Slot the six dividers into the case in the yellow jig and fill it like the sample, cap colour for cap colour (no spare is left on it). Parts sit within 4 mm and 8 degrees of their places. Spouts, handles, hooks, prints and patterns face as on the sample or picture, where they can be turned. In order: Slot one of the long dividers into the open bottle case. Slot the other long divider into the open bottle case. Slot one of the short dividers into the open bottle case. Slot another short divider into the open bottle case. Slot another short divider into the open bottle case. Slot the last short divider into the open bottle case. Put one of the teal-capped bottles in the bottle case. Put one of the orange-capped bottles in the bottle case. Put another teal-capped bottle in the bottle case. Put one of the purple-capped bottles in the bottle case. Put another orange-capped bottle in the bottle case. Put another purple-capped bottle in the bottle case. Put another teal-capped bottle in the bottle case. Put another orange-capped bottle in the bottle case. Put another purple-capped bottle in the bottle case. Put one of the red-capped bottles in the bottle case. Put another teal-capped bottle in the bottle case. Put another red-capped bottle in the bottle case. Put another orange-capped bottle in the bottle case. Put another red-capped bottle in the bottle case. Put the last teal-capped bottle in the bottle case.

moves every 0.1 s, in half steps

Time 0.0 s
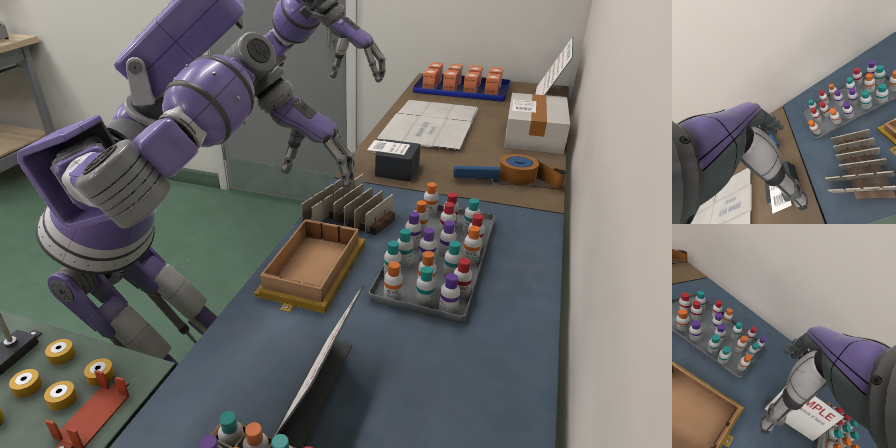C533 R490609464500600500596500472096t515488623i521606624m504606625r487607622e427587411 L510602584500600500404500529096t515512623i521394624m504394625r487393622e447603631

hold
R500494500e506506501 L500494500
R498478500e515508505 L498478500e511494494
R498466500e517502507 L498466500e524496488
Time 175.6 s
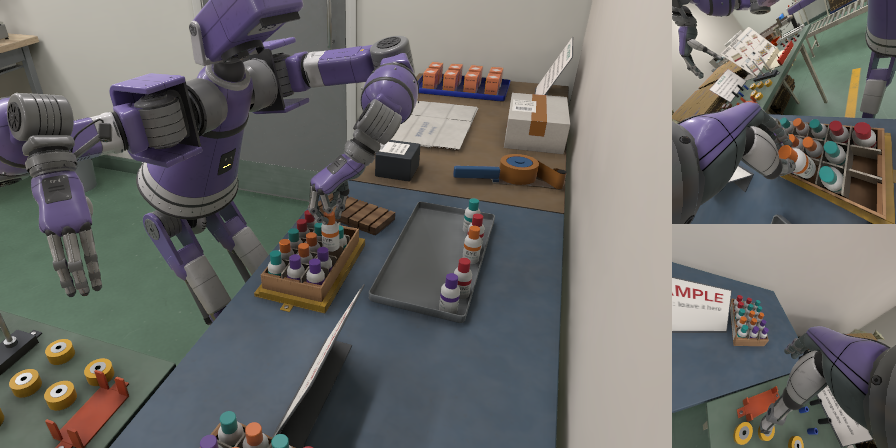C533 R407619411500600500541500409096t515488623i521606624m504606625r487607622e342605472 L494649492500600500591500541017t515470625i524437626m506439625r490457555e532590570

L500502500t500489497
L501506501499500501500
L503510503496500501500
L501518501e504508504
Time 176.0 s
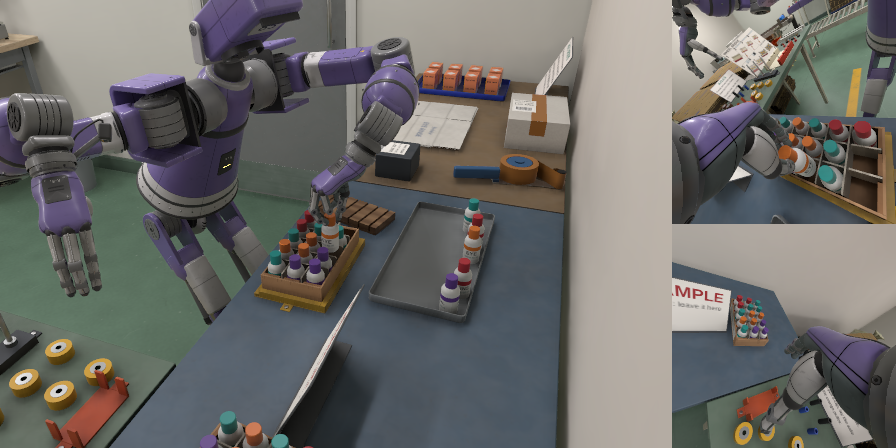C533 R407620411500600500541500409096t515488623i521606624m504606625r487607622e342605472 L494650492499600499591502541017t514470625i524437625m506439625r490457555e532591571

L500526500499500501500e501508499
L500538500
L501544499
L500546500
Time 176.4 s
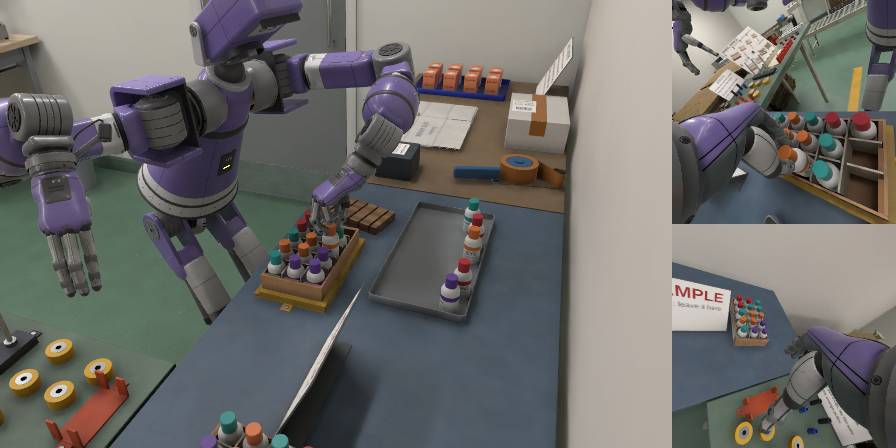C533 R406620411500600500541500409096t515488623i521606624m504606625r487607622e342606471 L494658492498600498591502541017t514470625i524437625m506439625r490457555e533594570

L500544500
L499534499
L499520499
L500510500
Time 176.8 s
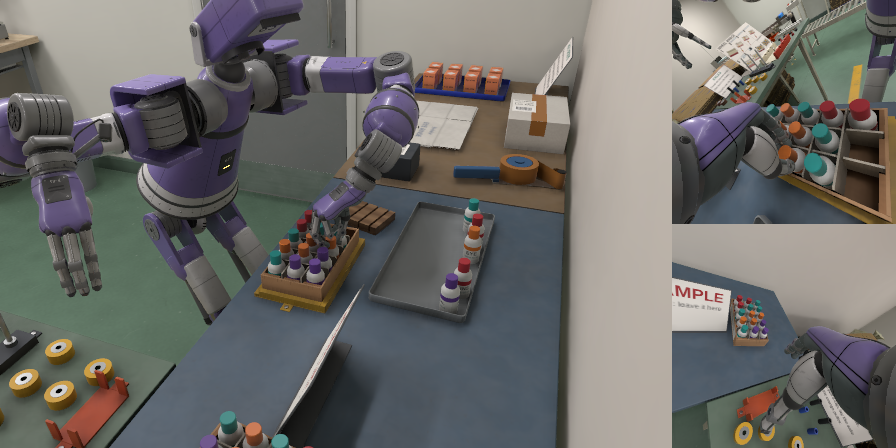C533 R407619411500600500541500409096t515488623i521606624m504606625r487607622e342606471 L494665492498600498591502541017t514470625i524437625m506439625r490457555e533599569

Le499494499
Lt502490497
hold
hold
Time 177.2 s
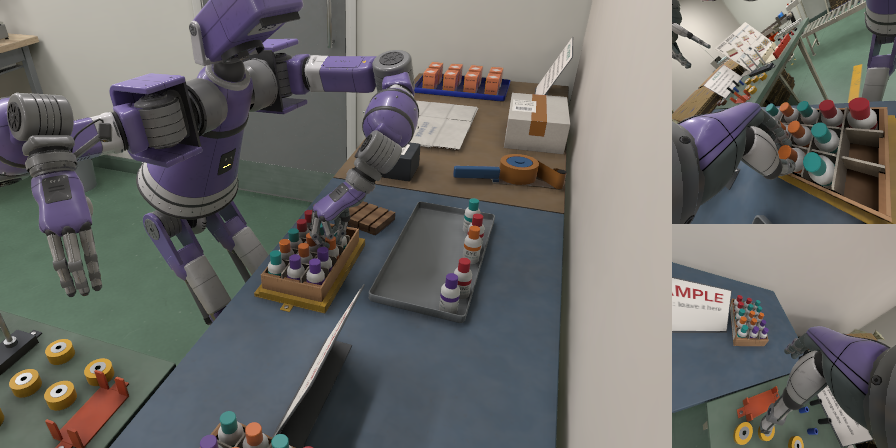C533 R407619411500600500541500409096t515488623i521606624m504606625r487607622e342605472 L494665492498600498591502541017t515469624i524437625m506439625r490457555e533598569

hold
L500502500t500494499i499503500m500503499
L500504500t499500500i500501500m500500501
Lt500501500i500499500m500499500
L503502500t500502500i500498500m500498500
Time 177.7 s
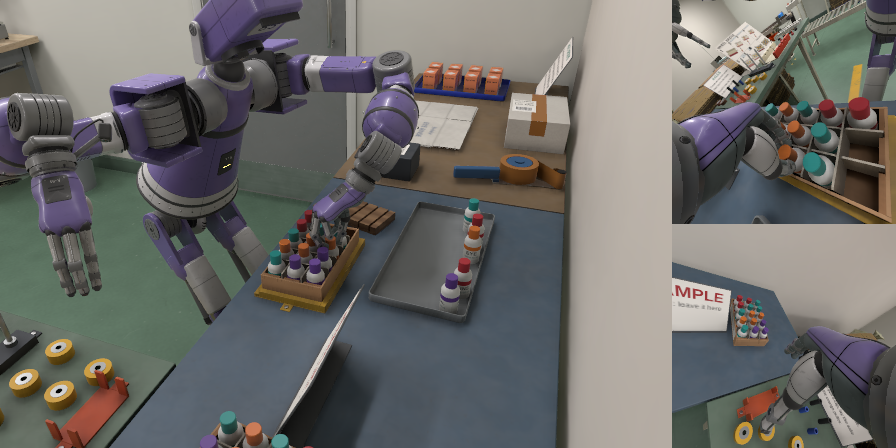C533 R406620411500600500541500409096t515488623i521606624m504606625r487607622e342605472 L494666492498600498591502541019t515471625i524436625m506438626r490457555e533598569

L501488499t500502500i500497500m500498500
L504474501t500503500i500497500m500497500
L526458508500498500500t500508500i500492500m500490500r500502504
L552452515500496500500i500492500r500501505
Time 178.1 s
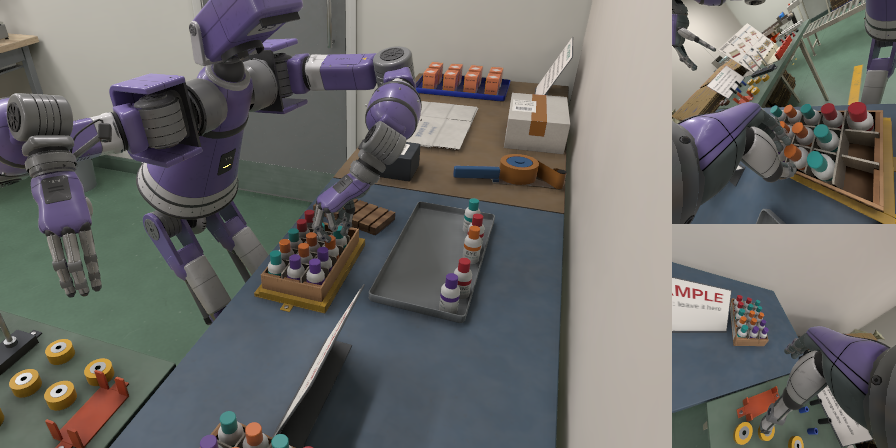C533 R406620411500600500541500409096t515488623i521606624m504606625r487607622e342605472 L497661493498600498591502541027t514474625i524432625m506433626r490457556e533596571

L577464522500486500500i500494500r500500507e512484542
L589480523500476500500i500499500r500501506e512486545
L592492526501468499500r500501505
L591496524501464499500t501500500r500502504
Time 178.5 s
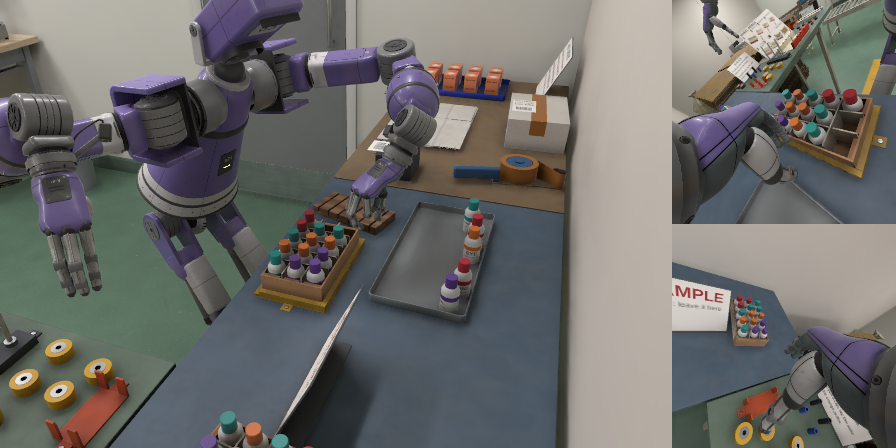C533 R407619411500600500541500409096t515488623i521606624m504606625r487607622e342606471 L517655498499600498582502558038t514480625i524427625m506427626r490459564e536594581

L588496524500464500500
L594496524500462500500e506496542
L591498524501464499500e503494537
L591498524503464500500e502496530
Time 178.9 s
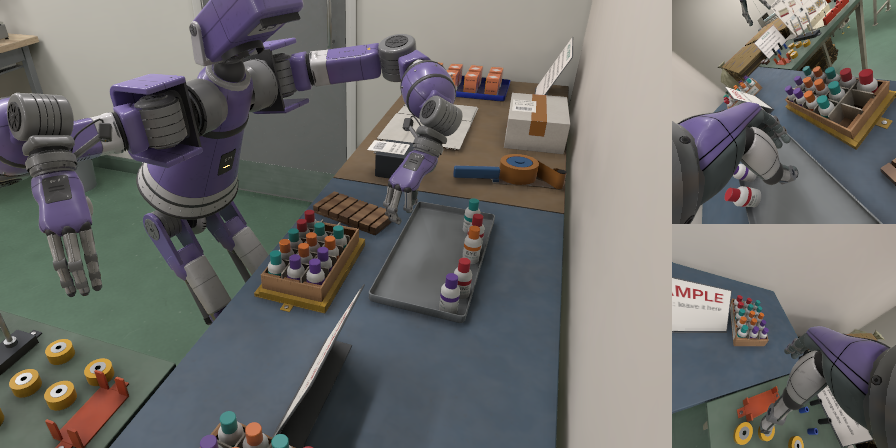C533 R407620411500600500541500409096t515488623i521606624m504606625r487607622e342606471 L536655503500600499563501578038t515480625i524427625m506427626r490460566e537594590

L588498524503464500500e502498527
L589494523501464499500e502498524
L591496524501464499500e500500520
L592496526501462499500e500498514
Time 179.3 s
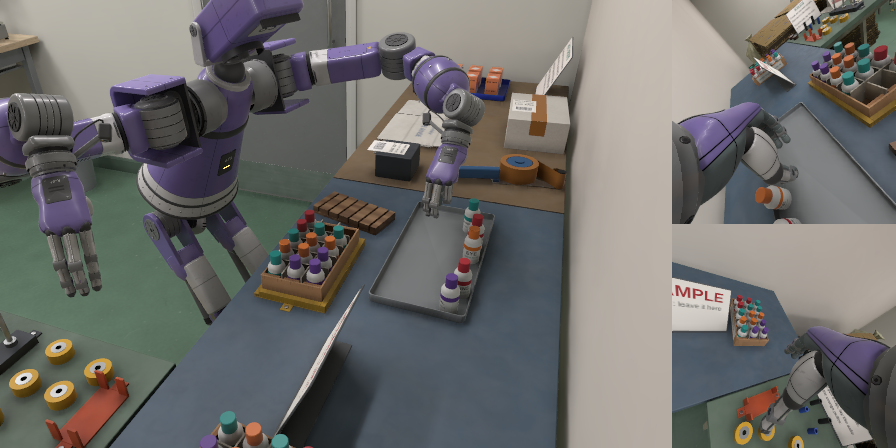C533 R407619411500600500541500409096t515488623i521606624m504606625r487607622e342606471 L555654509500600500540500592038t515480625i524427625m506427626r490460566e538594595

L591498524500464500500e500500508
L592500523500466500500
L591508524501474499500
L584514523501486499500
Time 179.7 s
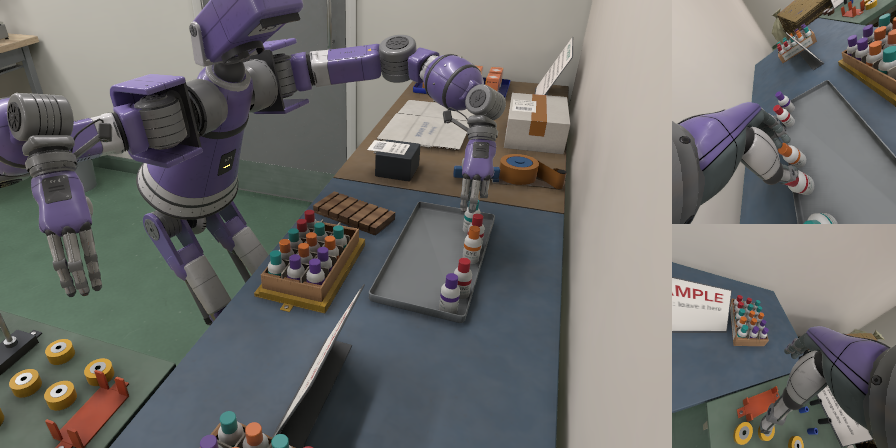C533 R407619411500600500541500409096t515488623i521606624m504606625r487607622e342606471 L574655514500600500519500598038t515480625i524427625m506427626r490460566e538595595

L554522514
L523526505
L504516501
L500506500
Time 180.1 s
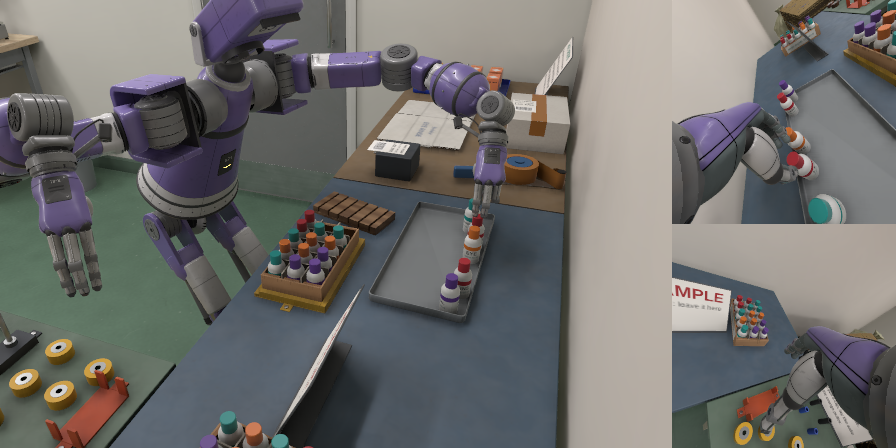C533 R407619411500600500541500409096t515488623i521606624m504606625r487607622e342606471 L579659515500600500519500598038t515480625i524427625m506427626r490460566e538600591

hold
hold
L499512499t500495500i500505500m500506500
L499522499500498500500
L499530499t500495500i500505500m500506500
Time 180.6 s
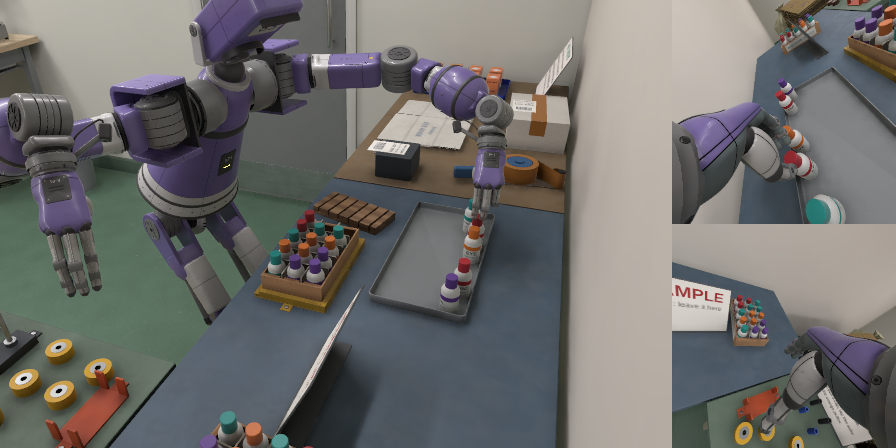C533 R407619411500600500541500409096t515488623i521606624m504606625r487607622e342606471 L579662515500600500518500598029t515475625i524431625m506432626r490460566e538601591

L500528500t500495500i500505500m500506499
L500522500t500496500i500505500m500506499
L500516500t500495500i500505500m500506500
Lt499495500i500505500m500505500
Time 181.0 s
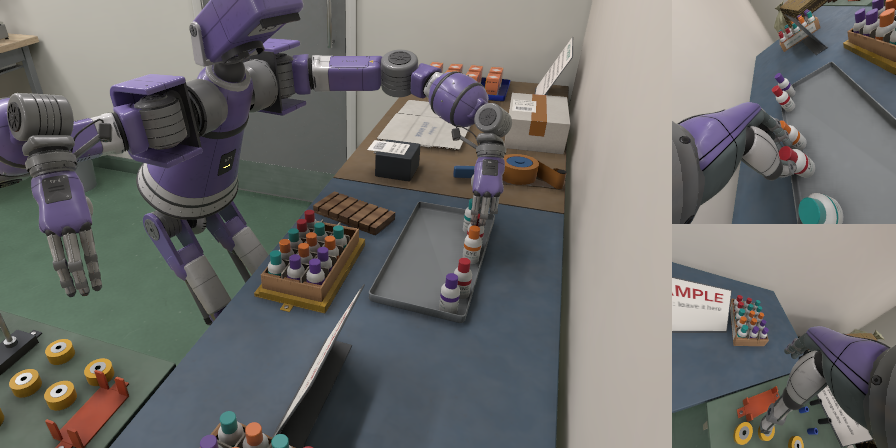C533 R407619411500600500541500409096t515488623i521606624m504606625r487607622e342606471 L579666515500600500518500598019t515471625i524437625m506438626r490460566e538604591

L500504500t499500500i500505500m500499500
Lt500496499i500501500m500502499
L500500500t501490497i499503499m500504498r500499498
L500486500t501488497i499503498m500506498r500500497e499486501
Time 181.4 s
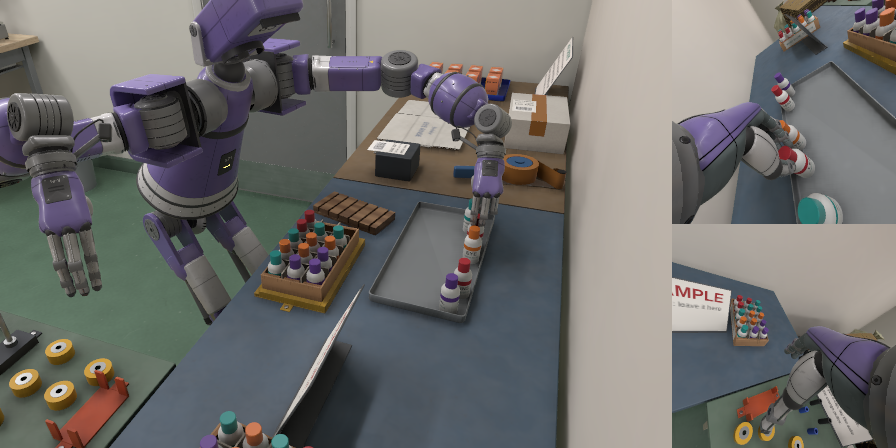C533 R407620411500600500541500409096t515488623i521606624m504606625r487607622e342606471 L579666515500600500518500598017t515470624i524438626m506438625r490460565e538604591

L497470500i499504498e499476504
L480450500i499506498m500506498r500500497e497464523
L456440502500502500500r500500497e499454535
L429448504500512500500t501489497
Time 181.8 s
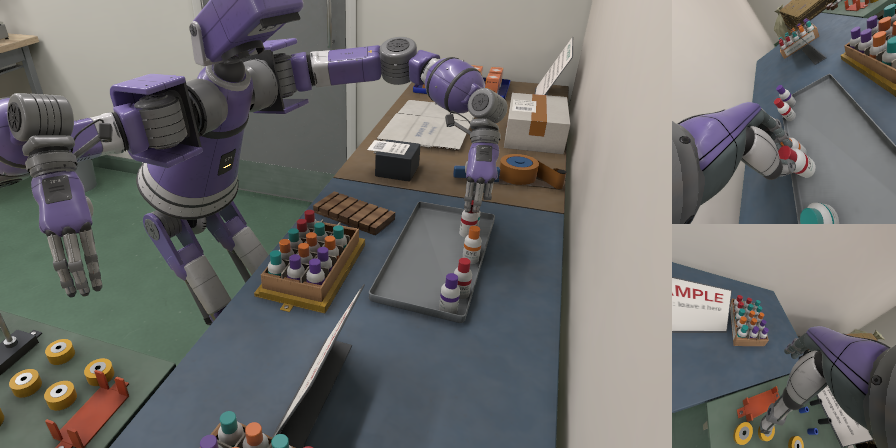C533 R407619411500600500541500409096t515488623i521606624m504606625r487607622e342606471 L573655515500600500519500598017t515470624i524438625m506438625r490460561e538597595

L411466502500522500500t501487496i499506498m500507497r500500497
L401480501500530500500t502486496i499507498m500508497
L404486501500536500500t502485496r500499497e495482523
L404488501501538501500
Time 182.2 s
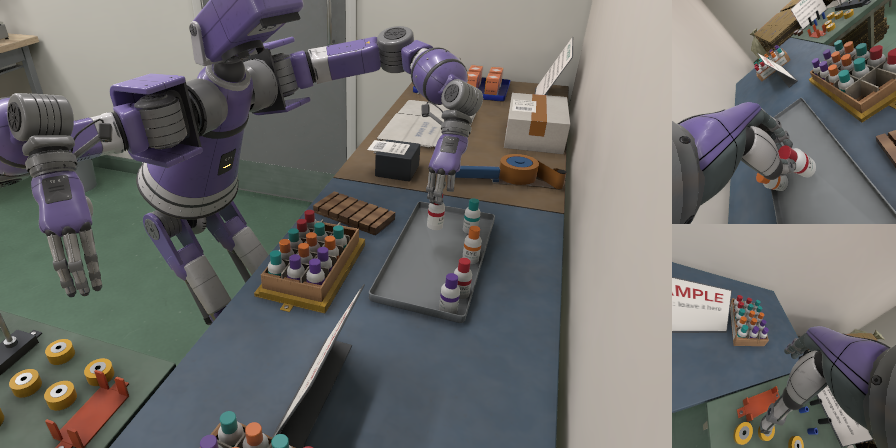C533 R407620411500600500541500409096t515488623i521606624m504606625r487607622e342605471 L555652515501600500538500593016t516470624i524438625m506439625r490460559e537592603

L405490503500538503500r500499498
L402490503500538503500r500499498
L407490501500536500500e499492499
L404490501500538500500e498488490
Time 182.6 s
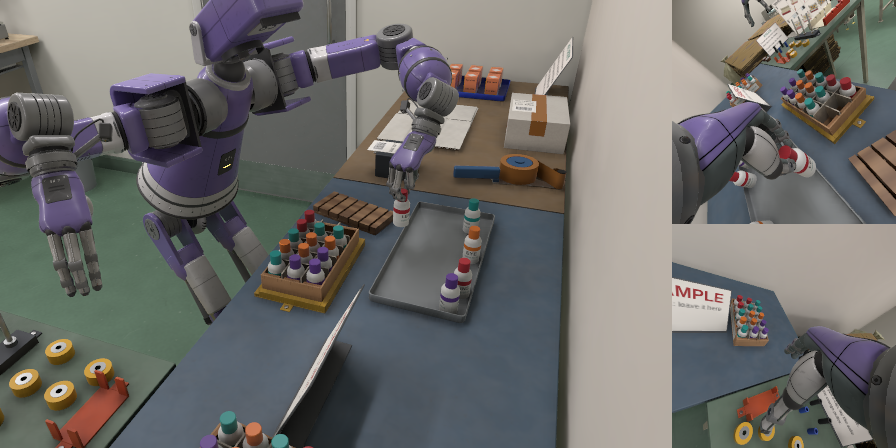C533 R407619411500600500541500409096t515488623i521606624m504606625r487607622e342605471 L535649516501600500561500579016t516470624i524438625m507439625r490458556e537590604

L404488501501538501500r500499500e498488484
L405488502501538501500e500494480
L404488501500538503500e500494477
L404490501500538503500e498488473
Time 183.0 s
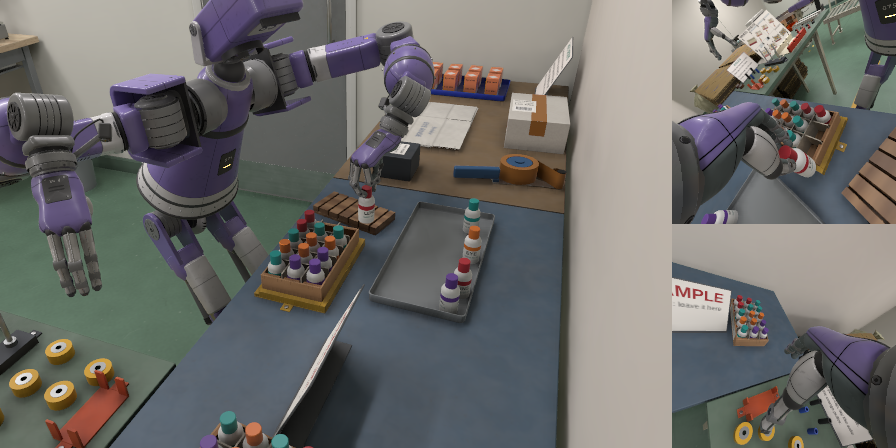C533 R407619411500600500541500409096t515488623i521606624m504606625r487607622e342606471 L512647516500600500583500556016t516470624i524438625m507439625r490457556e536588600

L405492503500534500500
L404496501500526500500
L412504501501516501500
L439516502e498496479
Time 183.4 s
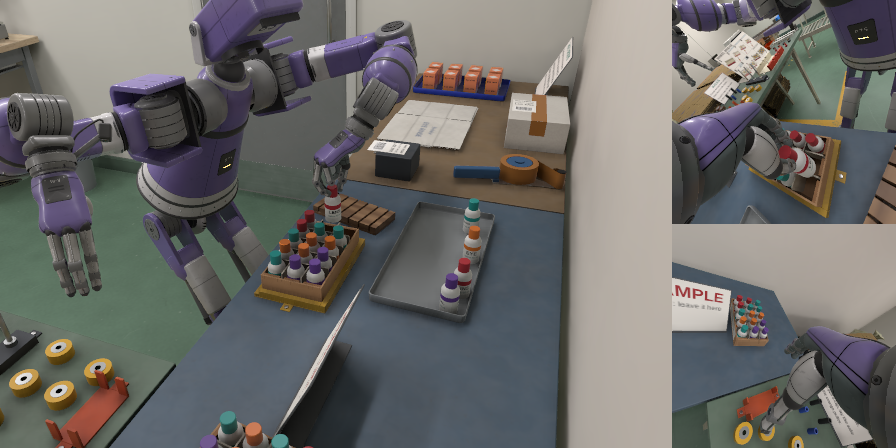C533 R406619411500600500541500409096t515488623i521606624m504606625r487607622e342606471 L493647517501600501591499541016t516470624i524438625m507439625r490457556e536586594

L472522500e500502489
L492516500499500501500e500504494
hold
Lt500490497i499505498m499506498
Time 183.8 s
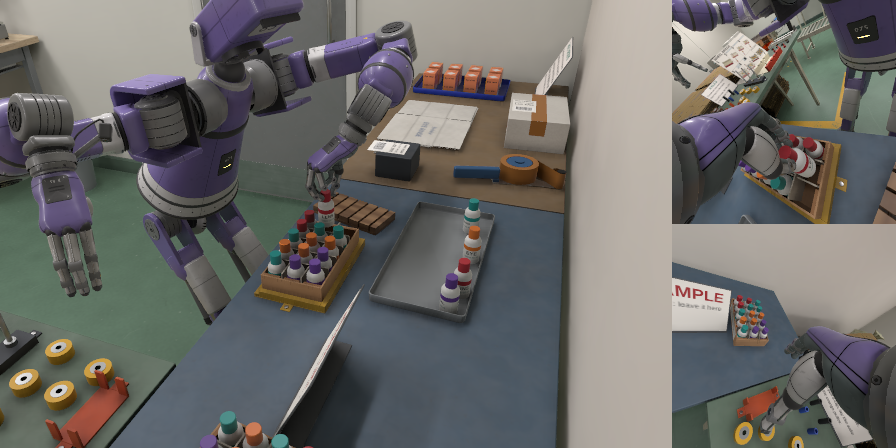C533 R407619411500600500541500409096t515488623i521606624m504606625r487607622e342606471 L491649517500600500591500541016t516470624i524438625m507439625r490457556e536586592

hold
hold
L503504500497500500500i499505499
L504510501
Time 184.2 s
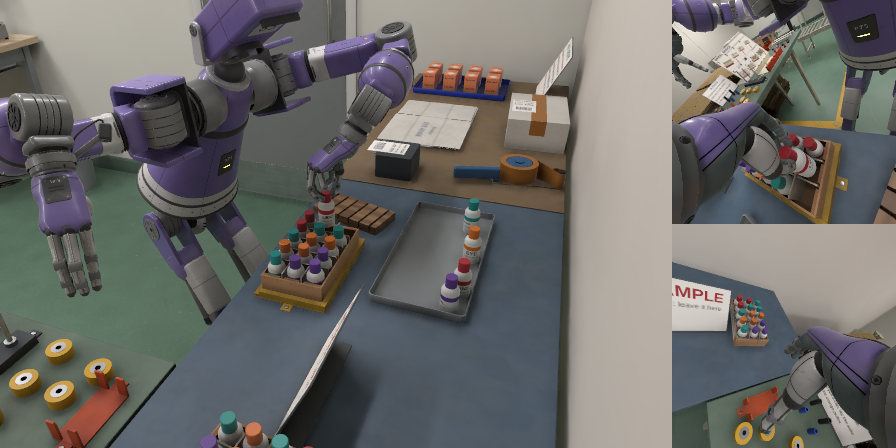C533 R407620411500600500541500409096t515488623i521606624m504606625r487607622e342606471 L492650517500600499591500541017t516470624i524438625m506439625r490457556e536586593

L504518501497500500500
L501526501
L500536500
L500544500
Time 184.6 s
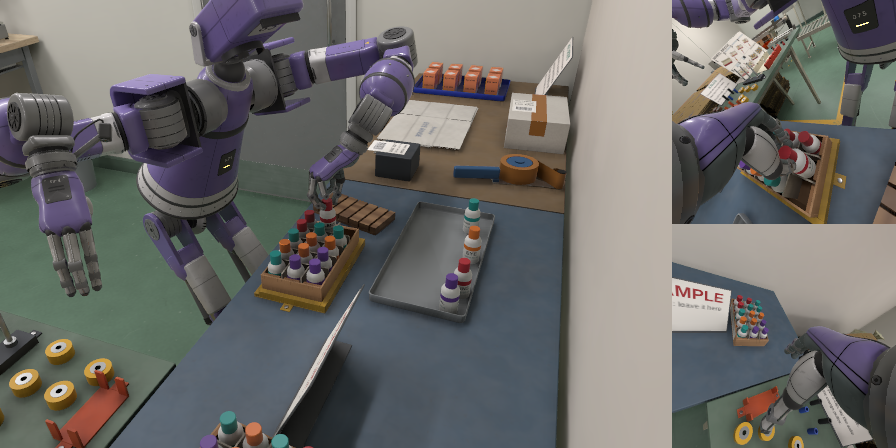C533 R407619411500600500541500409096t515488623i521606624m504606625r487607622e342606471 L492656517500600498591501541017t516470624i524438625m506439626r490457556e537590593

L500546500e503516491
L499544501
L497532500
L500522500
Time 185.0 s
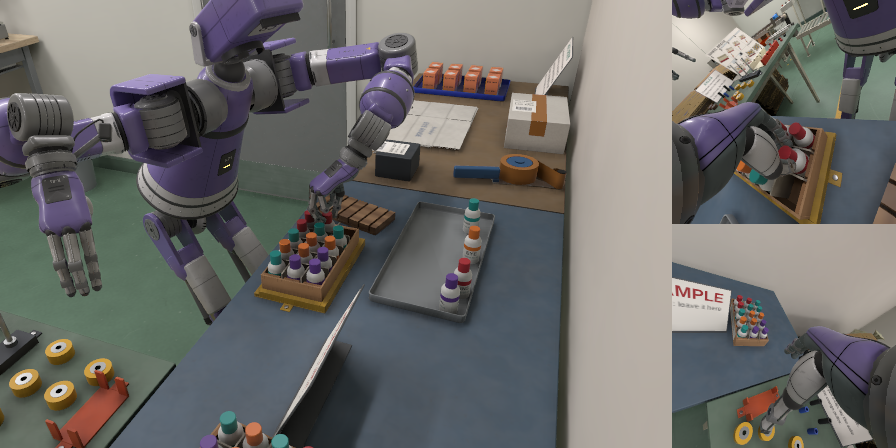C533 R407619411500600500541500409096t515488623i521606624m504606625r487607622e342606471 L492665517500600498591501541017t516470624i524438625m506439626r490457556e537593591

L501510499
L500504500
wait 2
L500502500t500491498i499504499m500504498
L500504500t500497499i500501499m500501499
Lt500501500i500499500m500499500
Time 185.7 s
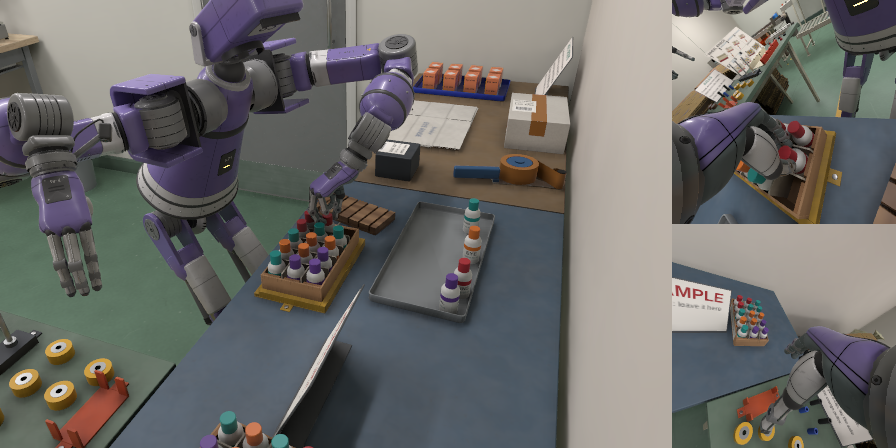C533 R407619411500600500541500409096t515488623i521606624m504606625r487607622e342606471 L492665517500600498591501541017t516470624i524438625m506439625r490457556e537594591

L500500500t500501500i500498500m500499500
L500488500t500502500i500498500m500498500
L506472500t500502500i500497500m500497500
L531456505500498500500t500505500i500494500m500493500r500501501
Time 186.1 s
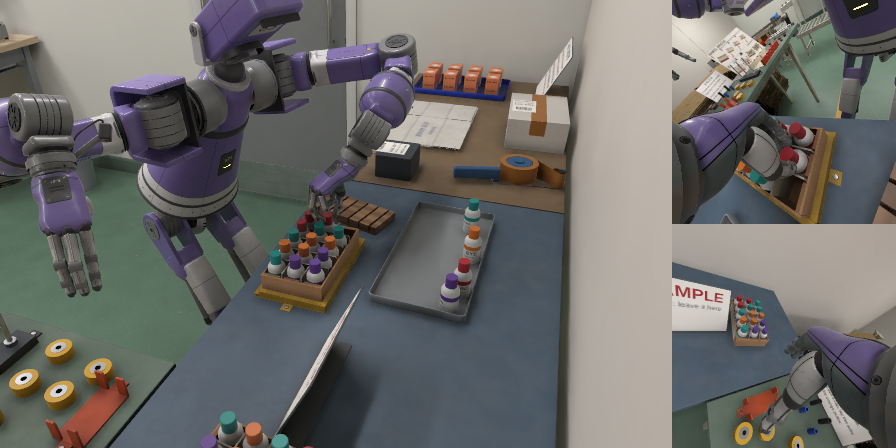C533 R407620411500600500541500409096t515488623i521606624m504606625r487607622e342606471 L492663517500600498591501541022t516473625i524436625m506437625r490457556e537593592

L561452512500496500500t500507500i500492500m500490500r500501505e499484541
L588466516500484500500r500503506e499492550
L602482519500474500500r500502506e498498554
L612494520501466501500t499501500m501499500r500501505
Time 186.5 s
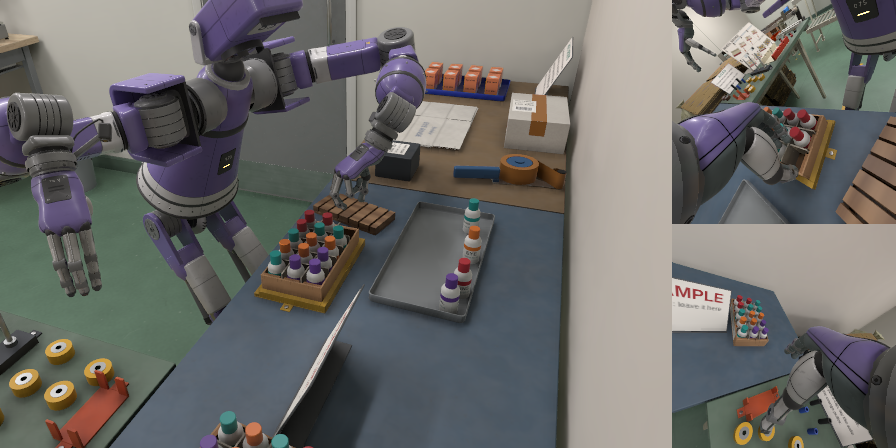C533 R407620411500600500541500409096t515488623i521606624m504606625r487607622e342605472 L509656520500600498586501551037t516479625i524428625m506427625r490460562e537592602

L609496520503462500500
L611496519501460499500r500500502
L612498520501460499500r500500501e495500534
L611496521500462500500r500500501e496500524
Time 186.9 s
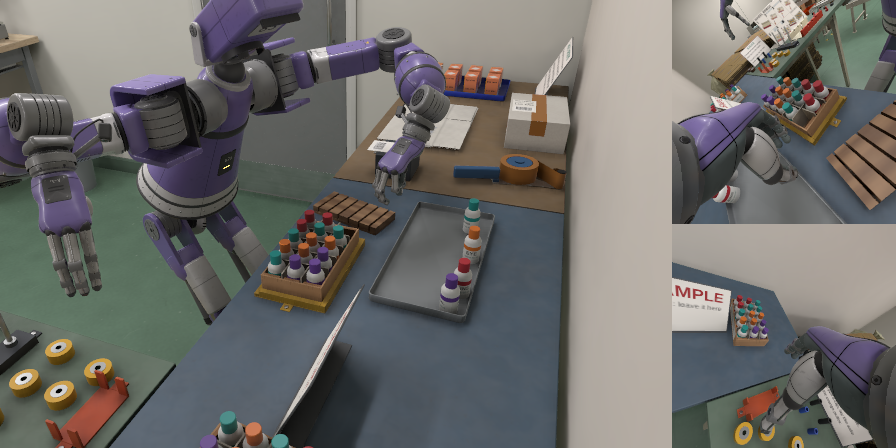C533 R407619411500600500541500409096t515488623i521606624m504606625r487607622e342606471 L532655524500600499568501573037t515480625i524428625m507427625r490460565e536593610

L609496520500462500500e497502517
L612498520501462499500e500508508
L611496519501462499500e500506503
L609496520501462499500e501504496
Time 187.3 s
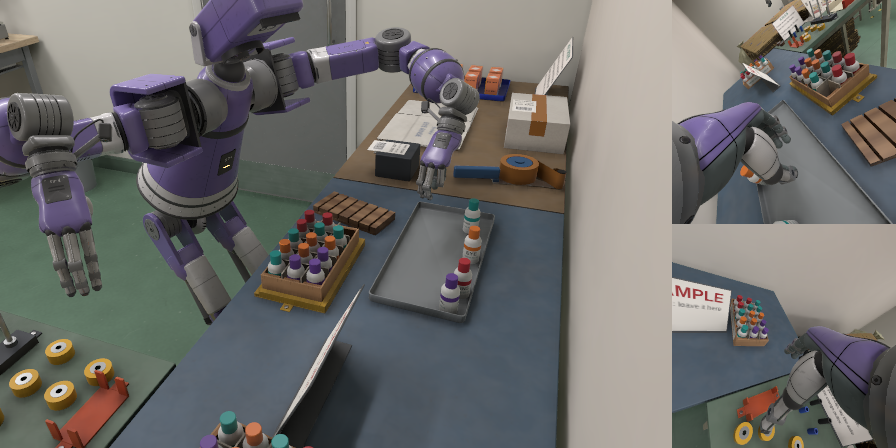C533 R407620411500600500541500409096t515488623i521606624m504606625r487607622e342606471 L556654529500600499546500589037t515480625i524428625m507427625r490460566e536594613

L608498519500464500500e503502486
L605506519500474500500
L592514517501484499500
L560522511
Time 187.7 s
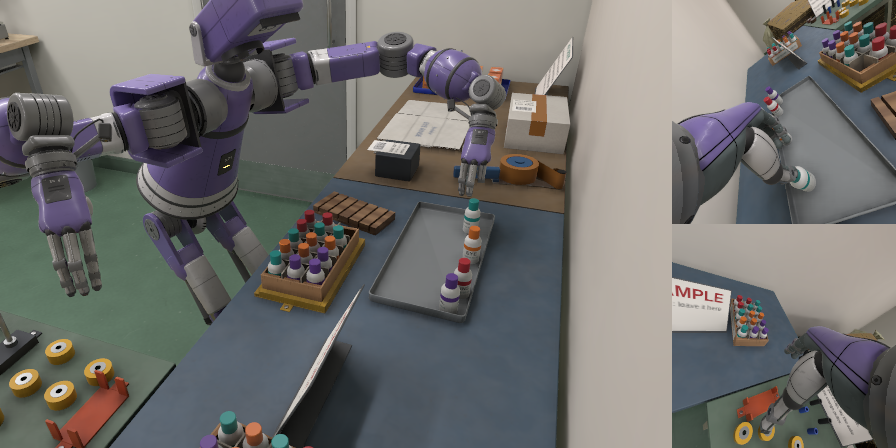C533 R407619411500600500541500409096t515488623i521606624m504606625r487607622e342606471 L578655533499600500527500596037t515480625i524428625m507427625r490460566e537597607

L525526503
L506518500
L500508500
hold
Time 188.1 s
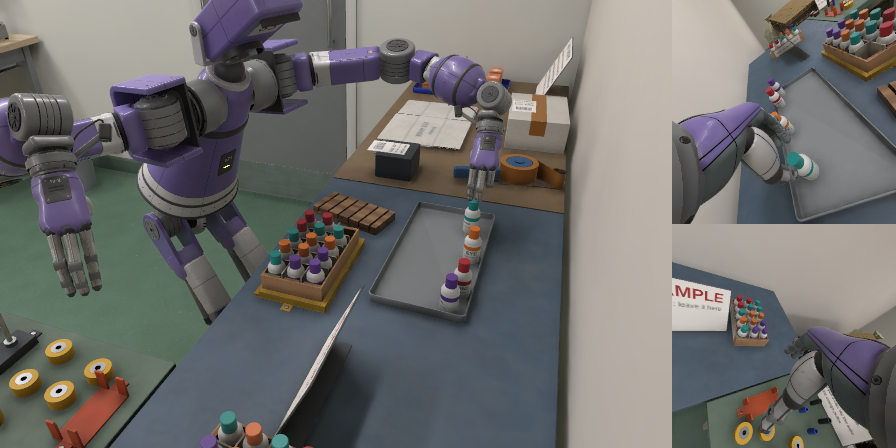C533 R407619411500600500541500409096t515488623i521606624m504606625r487607622e342606471 L581659533500600500527500596037t515480625i524428625m507427625r490460566e538600605

hold
L500510500t500496500i499502500m500503500
L500522500t500494500i499505500m500505500
L500530500
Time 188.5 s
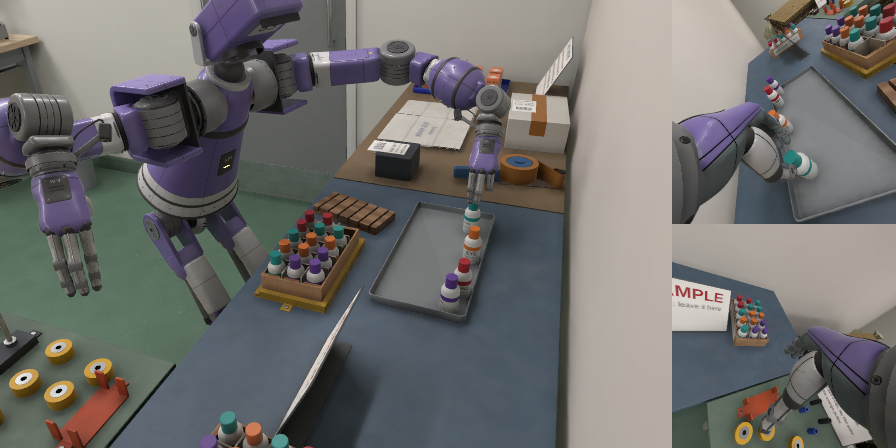C533 R407619411500600500541500409096t515488623i521606624m504606625r487607622e342606471 L581662533500600500527500596030t515476625i523431625m507430625r490460566e538601605

L499528499t500495500i500504500m500505500
L499522499t500495500i500504500m500505500
L500516500t500495500i500504500m500505500
Lt500495500i500504500m500505500
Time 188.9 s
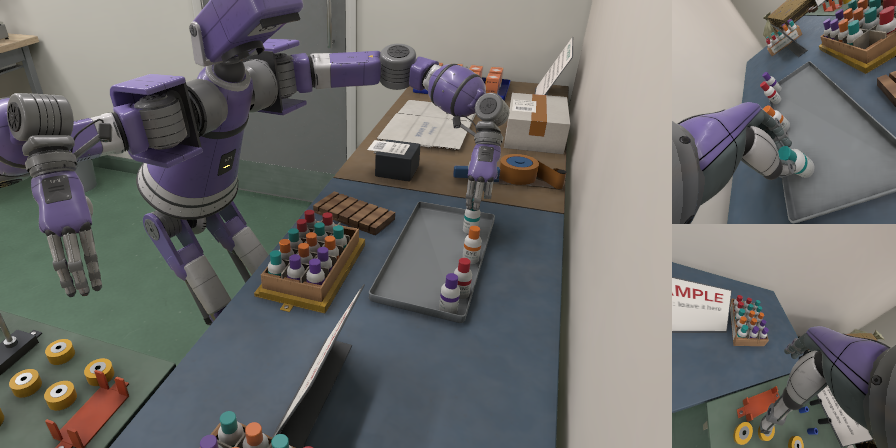C533 R407619411500600500541500409096t515488623i521606624m504606625r487607622e342606471 L581666533500600500527500596020t515471625i523436625m507436625r490460566e538603604

L501504499t500500499i500504500m499500500
Lt500501500i500505500
L500500500t500497499i500500499m500502499
L500486500t501490498i500501499m500505499r500500499
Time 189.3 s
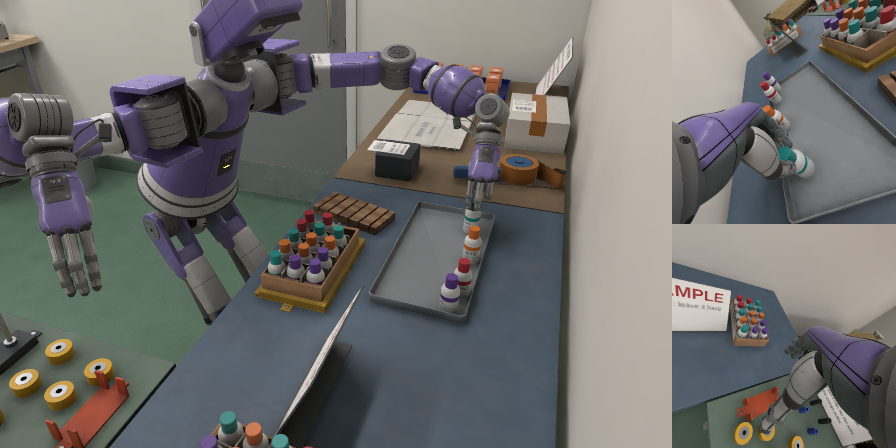C533 R407620411500600500541500409096t515488623i521606624m504606625r487607622e342606471 L581666533500600500527500596019t515471625i524438625m506436625r490460566e538603604

L497470500t501486497i499502499m500506498r500500497e499478504
L477448495t501490497
L455436489500502500500t501490498i499505499m500506498r500500497
L428446482500512500500t501489497i499506498m500507497r500500497
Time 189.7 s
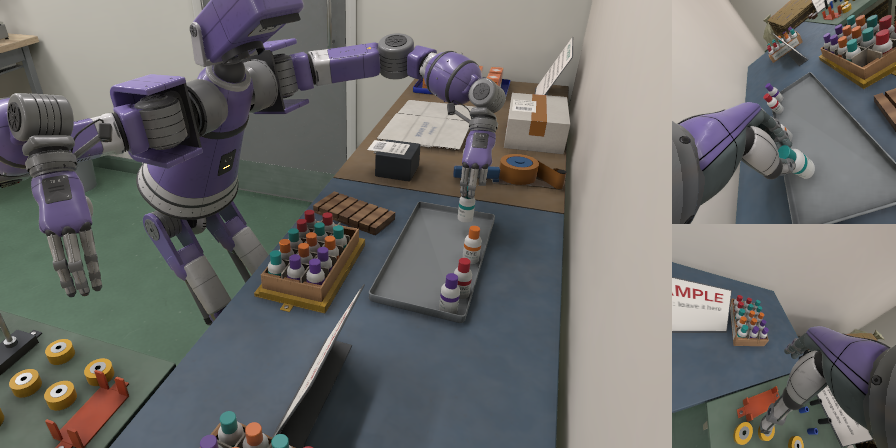C533 R407619411500600500541500409096t515488623i521606624m504606625r487607622e342606471 L575655531501600500528500596017t515469624i523437625m506437626r490460563e537597608

L411468477500524500500t501487496m500508497e493476518
L401480473499534501500t501486496i499507498r500500497e496480507
L404486476500538503500r500500497
L401488476501540501500
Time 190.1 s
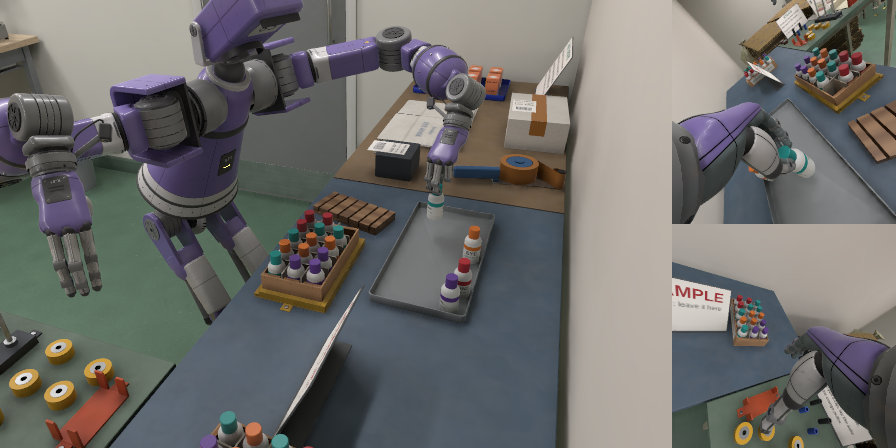C533 R407620411500600500541500409096t515488623i521606624m504606625r487607622e342606471 L554651526500600500551500586016t515469624i523438625m506437625r490460559e536593610

L404486476500538500500i499506498r500499498
L404488476500540500500e500488483
L404488476500540503500e501488473
L402488474500538503500r500499499e501486467
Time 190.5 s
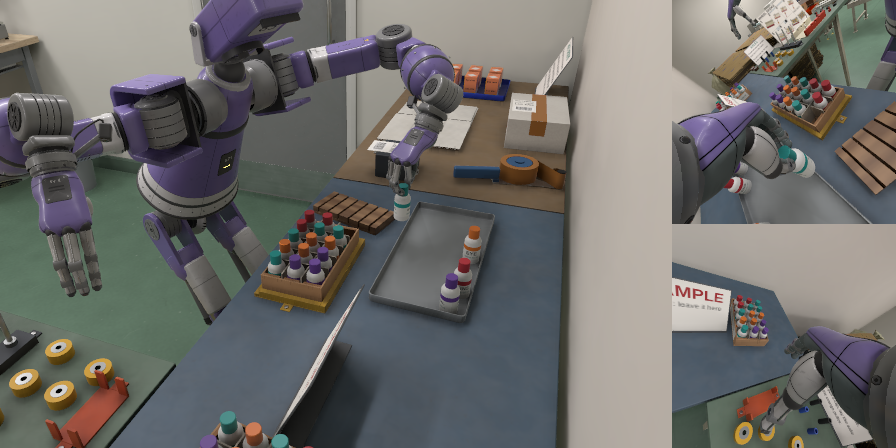C533 R407620411500600500541500409096t515488623i521606624m504606625r487607622e342606471 L533648521500600500573500568016t515469624i523438625m506437625r490459557e536591606

L405488474500538500500
L406486476500538500500
L404490476501536501500r500499499
L404494476500528503500e497486452
